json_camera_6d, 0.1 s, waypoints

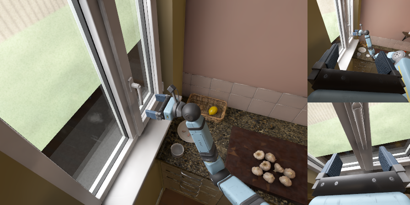R 0 13 813, -89 -15 43, 41 -67 61, 94. L -108 355 191, 20 -70 69, 98 17 -11, 94. Camera 2085, -9 -66 -75
{"right": {"position": [0.000, 0.013, 0.813], "rotation": [-0.193, -0.723, -0.663, 0.412, -0.673, 0.614], "gripper": 0.094}, "left": {"position": [-0.108, 0.355, 0.191], "rotation": [0.037, -0.695, -0.718, 0.979, 0.170, -0.115], "gripper": 0.094}}

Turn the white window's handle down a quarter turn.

{"right": {"position": [0.018, 0.016, 0.804], "rotation": [-0.192, -0.725, -0.662, 0.410, -0.672, 0.617], "gripper": 0.094}, "left": {"position": [-0.108, 0.355, 0.192], "rotation": [0.036, -0.696, -0.718, 0.979, 0.169, -0.115], "gripper": 0.094}}
